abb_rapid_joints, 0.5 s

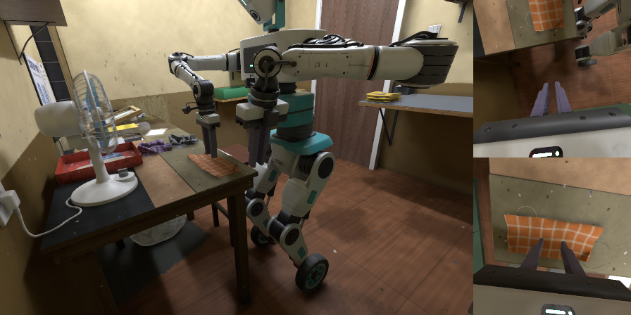R joints 93 24 -110 115 85 -72 91, 354 -64 802, 0 0 -100, 0 -100 0, 45. L joints 69 74 -69 122 93 -85 -44, 372 276 883, 1 -20 -98, -100 2 -2, 16. Torso joints 322. Base. Camera 714 744 1134, -47 -79 -38, -84 53 -6
T_ROB_R: MoveAbsJ [93.1,24.0,-109.9,114.9,84.7,-71.7,91.1], vmax, fine, tool0;
T_ROB_R: g_MoveTo 45.5;
T_ROB_L: MoveAbsJ [69.3,73.9,-68.7,122.3,93.1,-85.2,-44.2], vmax, fine, tool0;
T_ROB_L: g_MoveTo 16.5;
Set_torso [321.9];
Set_base [0.0,0.0,0.0];

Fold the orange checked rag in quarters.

T_ROB_R: MoveAbsJ [90.2,23.0,-111.6,113.1,81.3,-69.9,91.5], vmax, fine, tool0;
Set_base [-0.2,0.0,0.0];
